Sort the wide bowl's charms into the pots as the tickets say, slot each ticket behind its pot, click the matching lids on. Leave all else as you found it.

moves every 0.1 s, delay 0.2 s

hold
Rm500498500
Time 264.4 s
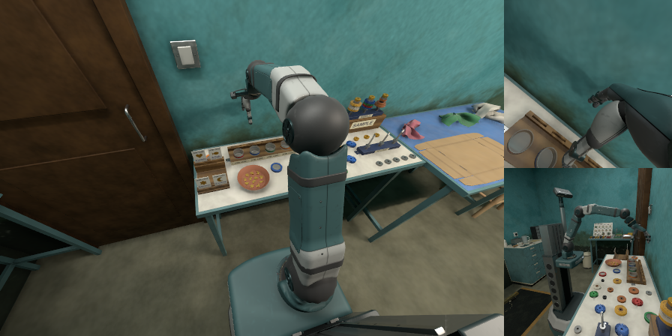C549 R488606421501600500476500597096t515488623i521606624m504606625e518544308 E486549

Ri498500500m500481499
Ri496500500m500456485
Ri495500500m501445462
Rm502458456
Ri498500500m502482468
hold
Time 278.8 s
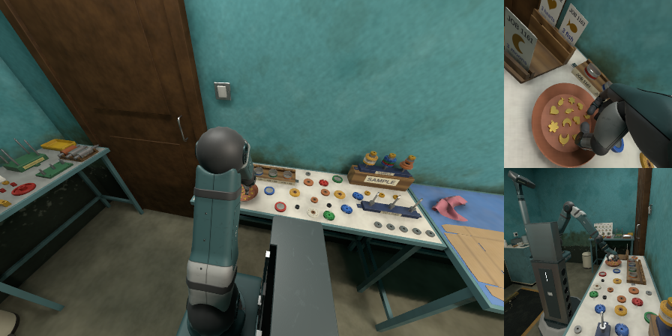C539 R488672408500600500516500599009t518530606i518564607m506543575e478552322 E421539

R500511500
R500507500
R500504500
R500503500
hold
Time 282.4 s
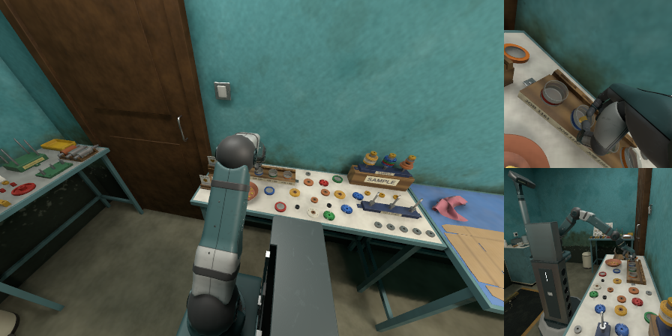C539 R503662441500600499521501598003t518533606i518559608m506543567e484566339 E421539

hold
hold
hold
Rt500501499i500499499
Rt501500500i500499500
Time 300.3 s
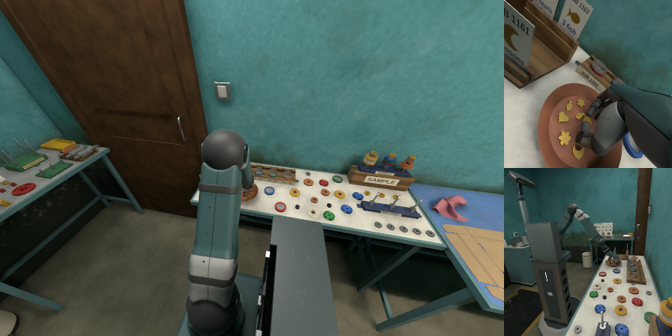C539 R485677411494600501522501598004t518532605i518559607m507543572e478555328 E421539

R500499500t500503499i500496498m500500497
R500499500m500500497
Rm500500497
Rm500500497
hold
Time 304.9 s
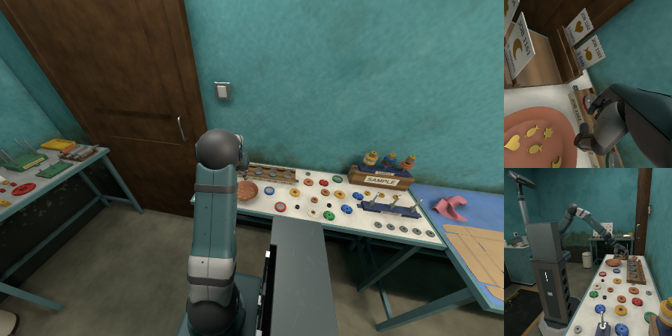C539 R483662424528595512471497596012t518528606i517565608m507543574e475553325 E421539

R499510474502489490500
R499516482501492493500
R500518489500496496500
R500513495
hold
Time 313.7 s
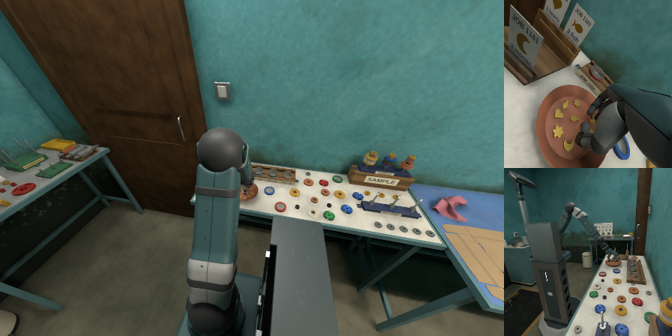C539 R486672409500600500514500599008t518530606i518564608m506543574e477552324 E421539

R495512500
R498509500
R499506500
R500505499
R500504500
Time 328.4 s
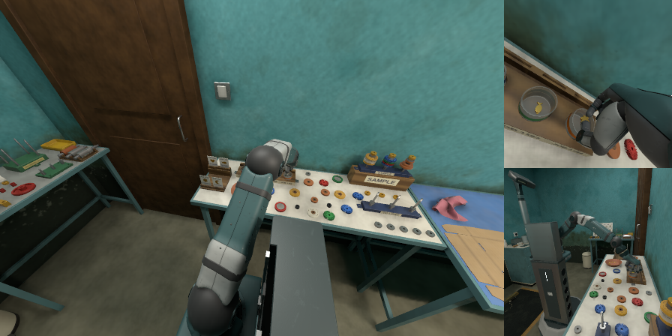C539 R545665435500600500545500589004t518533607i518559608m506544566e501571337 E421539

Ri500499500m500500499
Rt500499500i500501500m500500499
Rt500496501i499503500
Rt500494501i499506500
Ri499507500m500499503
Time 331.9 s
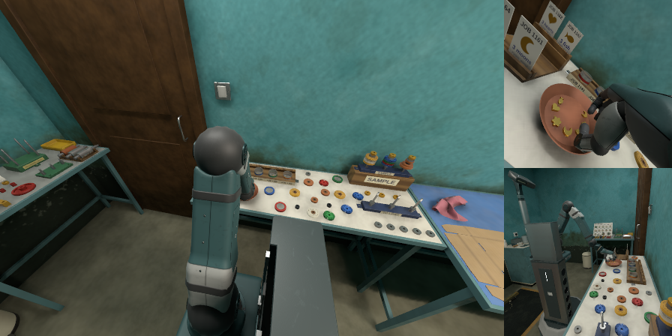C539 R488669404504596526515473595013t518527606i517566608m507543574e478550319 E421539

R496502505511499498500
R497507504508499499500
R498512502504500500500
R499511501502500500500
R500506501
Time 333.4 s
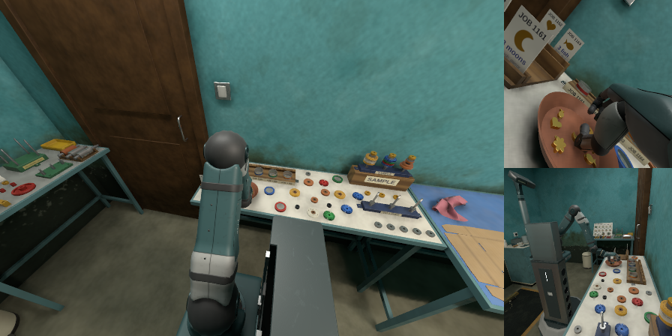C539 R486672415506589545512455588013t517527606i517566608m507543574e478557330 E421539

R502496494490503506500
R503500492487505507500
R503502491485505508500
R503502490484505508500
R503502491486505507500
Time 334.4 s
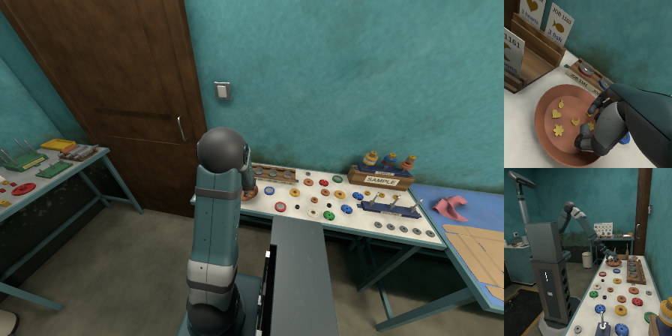C539 R487672406490599506531498595013t517527606i517566608m507543574e478551321 E421539

hold
hold
R498502502500497499500
R495503504499495497500
R494504504499494497500
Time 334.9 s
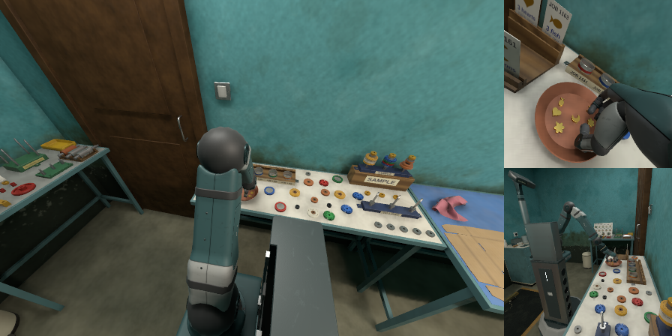C539 R487672406489599504531500595013t517527606i517566608m507543574e478551321 E421539

R494505504499494496500
R495508503500495497500
R497511502
R499509500500499500500
R500505500
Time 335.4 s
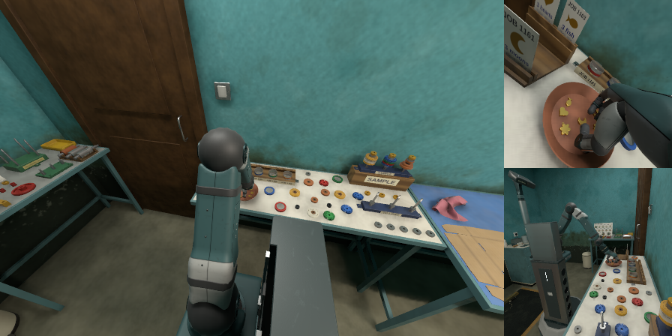C539 R485676407494600502522500598013t517527606i517566608m507543574e478553325 E421539

R500502500500500500500
hold
hold
Rt501505500i501495500
hold
Ri500495500
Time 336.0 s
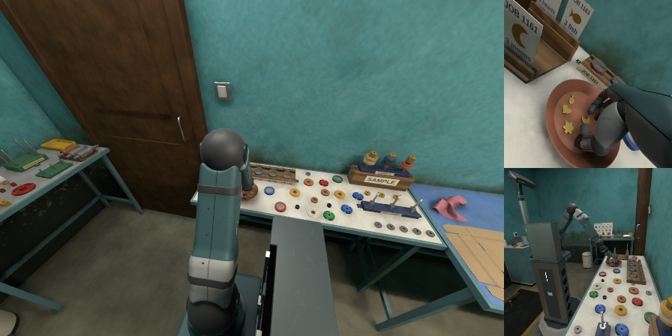C539 R485677407494600502522500598011t517528606i518565608m507543574e478554326 E421539

Rt500502500i500495500
Ri500495500
Ri500498500
Rt500500499i500499499
Rt500501499i500498498m500500497
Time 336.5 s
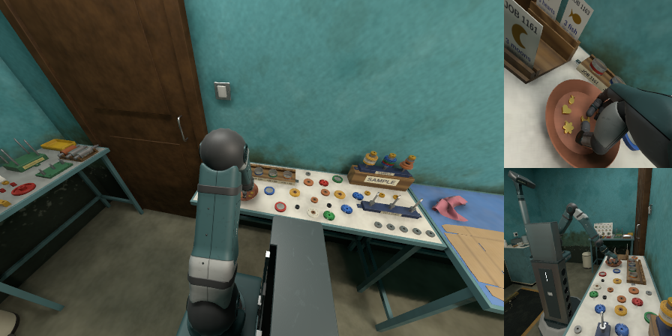C539 R485677407494600502522500598005t518532607i518559608m507543574e478554326 E421539

Rt500501499
Rt501503499i501496499m500500497
Rt500503499m500500497
R500499500m500500497
Ri501496498m500500497
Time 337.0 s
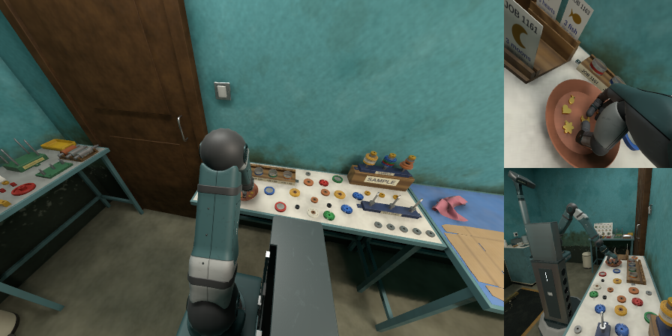C539 R485677407494600502522500598004t518532606i518559608m507543570e478554326 E421539

Rm500500497
hold
Rm500501498
hold
R500499500
R500496500
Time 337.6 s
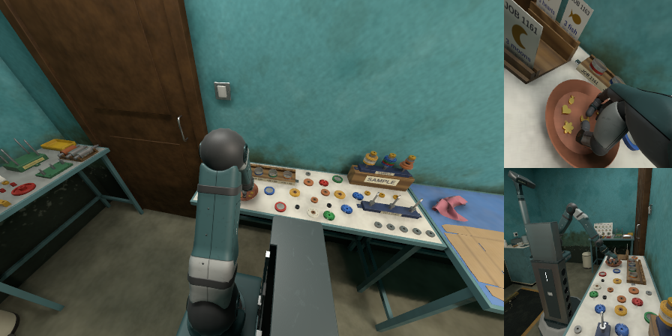C539 R485677407494600502522500598004t518533606i519559608m507544566e478554326 E421539

R500493500
R500485500
R499476502500499500500
R499469513499498499500
R499468526499497498500
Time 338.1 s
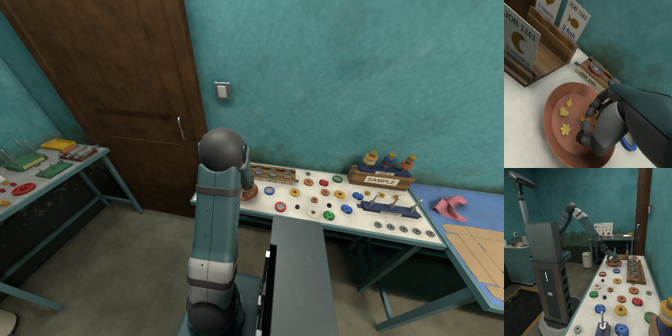C539 R485672407494600502522500598004t518533607i519559608m507544565e477551321 E421539

R498478540500496498500
R497491550500496498500
R497498555500496498500
R498500554500496498500
R498503547500496498500
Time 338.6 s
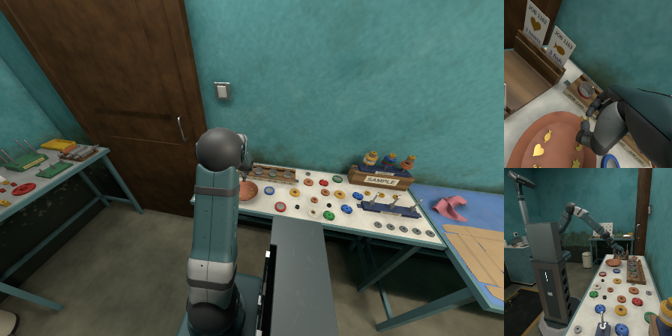C539 R484661424497600500516500599004t518533607i519559608m507544565e477554326 E421539

R498506540501497499500
R498510528501498499500
R499512515
R499508506
hold
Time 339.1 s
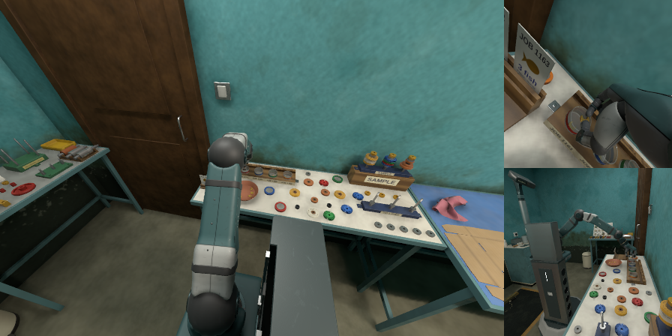C539 R483664448500600499510501600004t518533606i519559608m507544565e477569342 E421539

R500500500
hold
Rt500502499m500500499
Rt500501500i500499500
Rt500499500i500501500m500500501
Rt500496500i500504500m500500501
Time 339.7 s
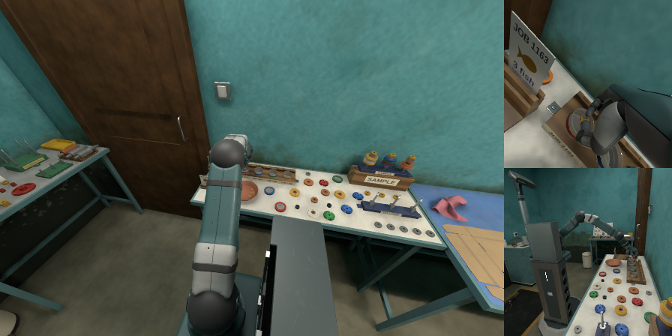C539 R483665449500600500510500600004t518533607i519559608m507544565e477570343 E421539

Rt499494500i499508500
Rt499496500i499506499m500499504
Rm500500506
Rm500500506
Rm500500505
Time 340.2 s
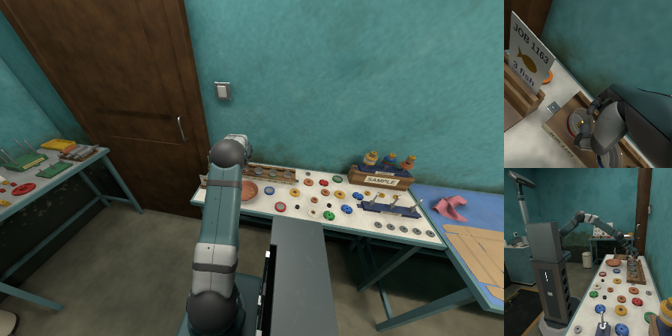C539 R483665449500600500510500600013t517527607i518566608m507544568e477570343 E421539

hold
R500499499
R502495493501500500500
R504490485502501500500
R507491473503502500500
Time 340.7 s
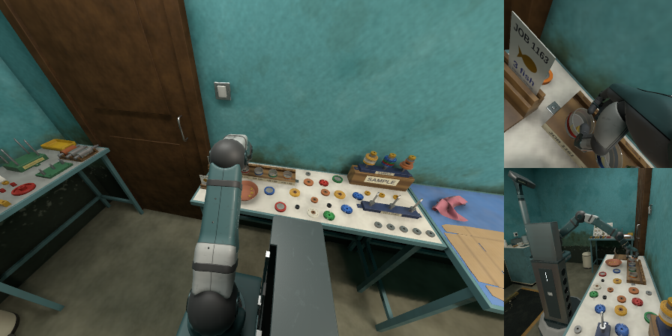C539 R483665448500600500510500600013t517528607i518566608m507544574e477568342 E421539

R510495462504502499500
R512498456505503499500
R513500453506504499500
R513502452506504499500
R513503453505504499500
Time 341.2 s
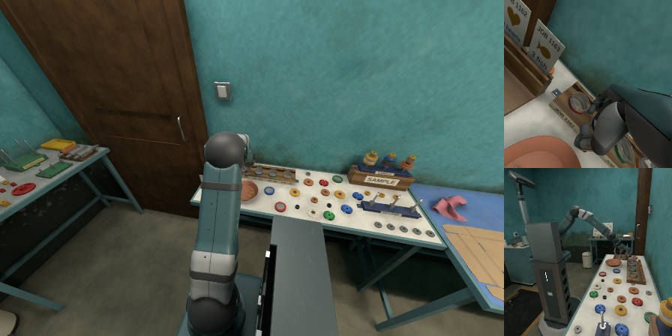C539 R488662430501600509514491599013t517528607i518566608m507544574e478555327 E421539

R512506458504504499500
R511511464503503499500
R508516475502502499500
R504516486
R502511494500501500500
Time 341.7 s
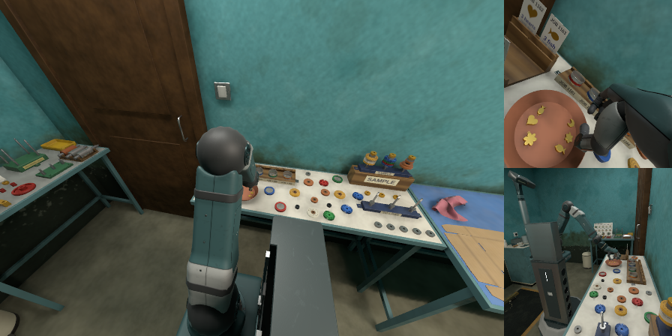C539 R494665408504598518520482596013t517528607i518566608m507544574e479549318 E421539

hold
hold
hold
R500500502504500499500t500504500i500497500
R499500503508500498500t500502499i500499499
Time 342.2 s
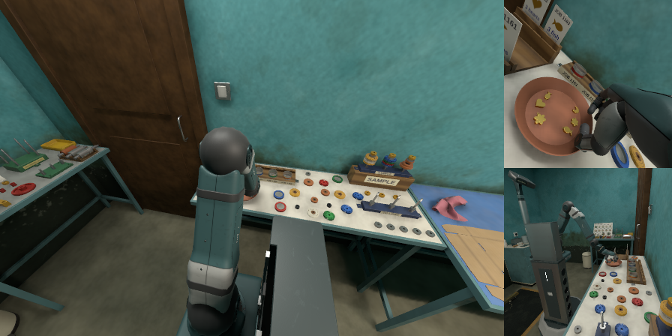C539 R495669406504598518521481596013t517528607i518566608m507544574e480550319 E421539

R498501505511499498500t500504499i500497499m500500497
R498501506513499497500t500499500i500499500m499500500
R498501505513499497500t500501500i500498500m500500499
R498501505511500498500i500499501m500500502
R499507504507500499500i500499500m500500501
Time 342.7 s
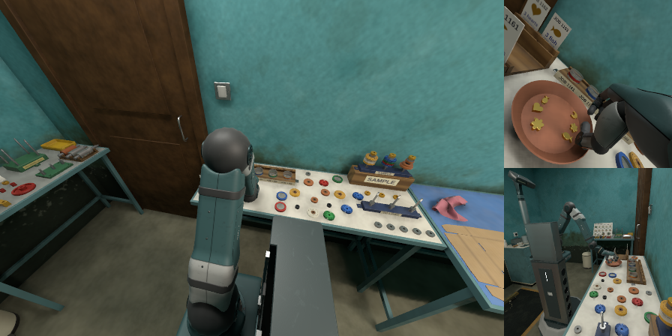C539 R494669409508593536519464591009t517530606i518564607m506543573e481553324 E421539

R499513502504500499500t500499500i500501500
R499511501t500502499i500498499
R500506500t500500501i500499500
R499502501
R498500502500499500500i500500501
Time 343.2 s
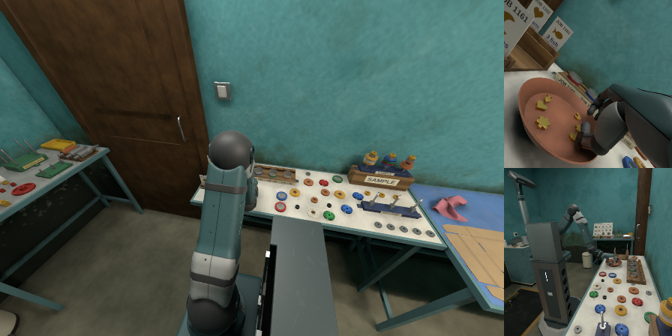C539 R494673410509589544518455587007t517532606i518563607m506543574e482557329 E421539

R495500505
R493500507500498500500
R492500508500498500500
R493499508
R496496505500499500500
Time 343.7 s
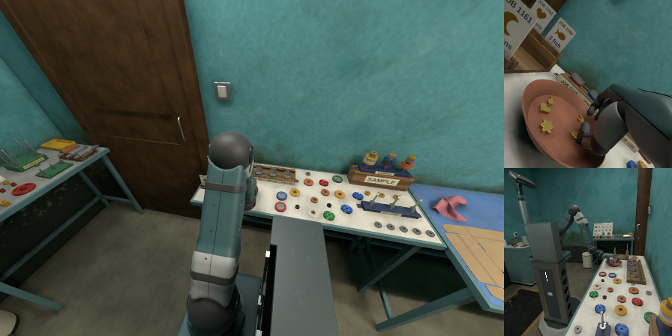C539 R492673413508589545516455588007t517531607i518563608m506543574e480558331 E421539

R499493501
R500492498497500501500
R500492496493500501500
R500495494489500502500
R501499492486501503500
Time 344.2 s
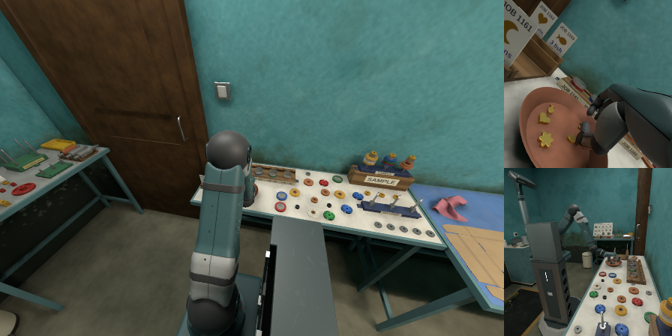C539 R490671414507590543515456589007t517531607i518563608m506543574e480556329 E421539

R501502492484501503500
R501502491483500502500
R501501492485500502500
R501501493486500502500
R500502494489500502500
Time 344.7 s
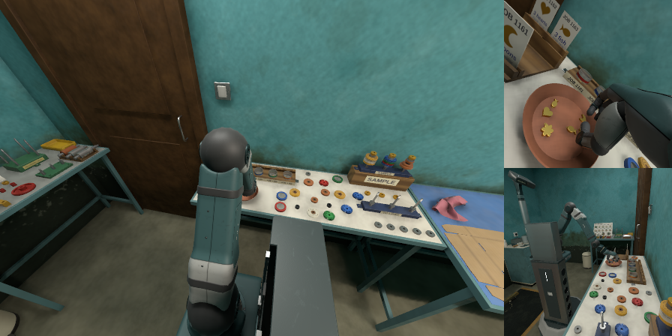C539 R491671408503599515517484597007t517531607i518563608m506543574e479551322 E421539

R500501496492501502500
R500500498495501501500
R501500499
hold
R500500500
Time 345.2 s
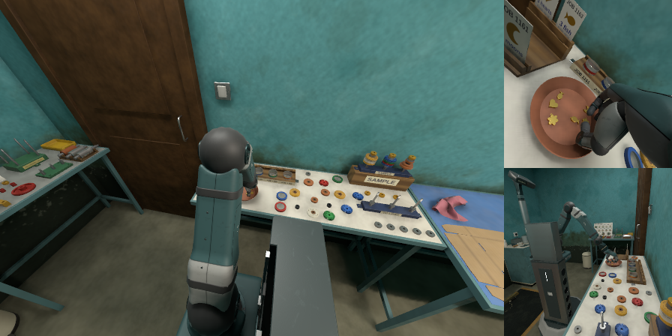C539 R490672406500600500518500598007t517531607i518563608m506543574e479551321 E421539

R499501500
R494504500500498500500
R489508500
R491510500500498500500
R495511500
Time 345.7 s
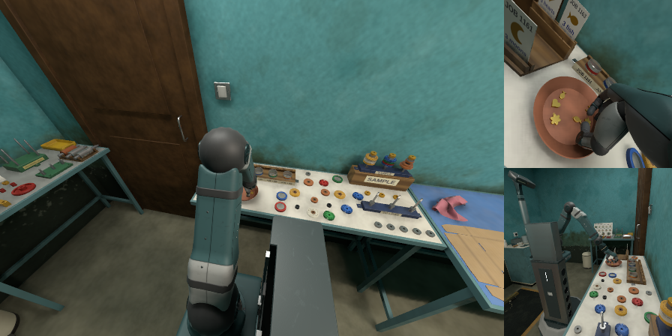C539 R488673405500600500516500599007t517531607i518563608m506543574e478552322 E421539

R498508501
R499505500
R500502500
hold
hold
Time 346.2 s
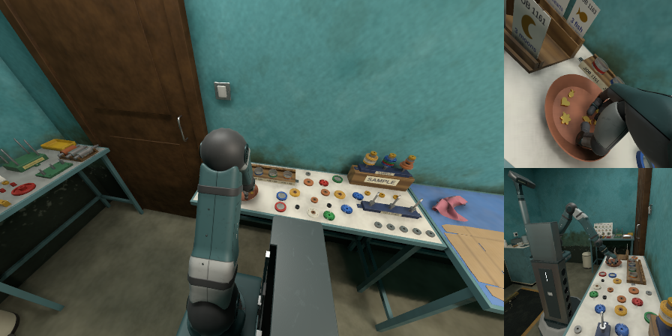C539 R487677406500600500515500599007t517531607i518563608m506543574e478553325 E421539

R500500500t500505500i500495500
hold
Ri500495500
Ri501495500
Ri501495500
Rt500498498i500498498
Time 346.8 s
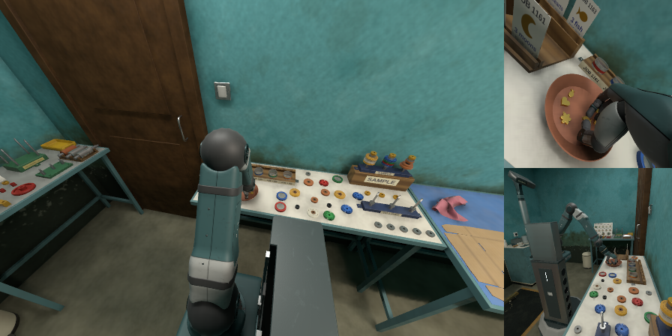C539 R487677406500600500515500599000t517536607i518558609m506543574e478553325 E421539

Rt501501497i500498497m500500497
hold
Rt501504499i501497499m500500497
R500499500i500497500m500500497
Rt500503499m500500497
